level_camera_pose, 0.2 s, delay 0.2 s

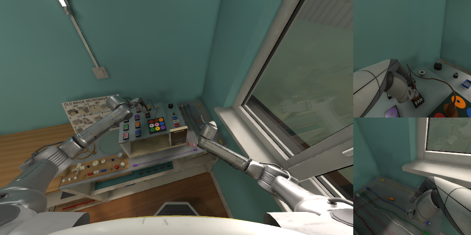R 199 699 526, -33 82 47, 89 10 45, 10, tips 15 32 135, 16 70 136, 7 47 80, -11 44 71. L -212 589 581, 44 89 6, 0 7 -100, 0, tips 17 -39 135, 18 -61 136, 7 -48 68, -12 -46 60. Base. Head 0 49. Camera 1637, 0 75 66, 100 0 0
R550675382467582547589510545010t500500500i500500500m500500500r500500500 L447647395544589506500507400000t500500500i500500500m500500500r500500500 B500500500 E500500

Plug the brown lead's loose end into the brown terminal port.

Ri500499500r500500499 L447647395544590505500506400000t500482494i502517494 E499500
